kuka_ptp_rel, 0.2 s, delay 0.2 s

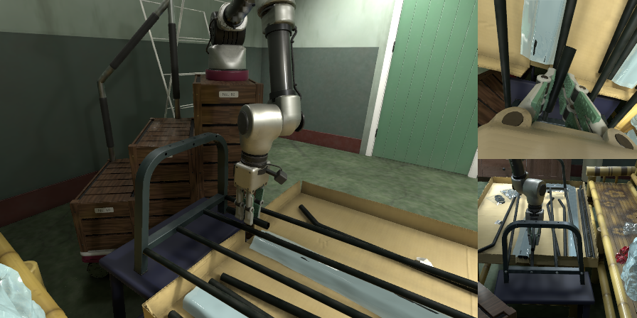R joints 82 71 90 -8 23 -29, 262 -658 122, -6 5 -100, -72 -70 1, 18. Camera 151 -1261 506, 13 93 -36, 99 -13 2

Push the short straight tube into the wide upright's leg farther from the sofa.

PTP_REL {A1 0.88, A2 2.25, A3 1.33, A4 6.14, A5 -2.39, A6 -6.86}
GRIP(0.0)
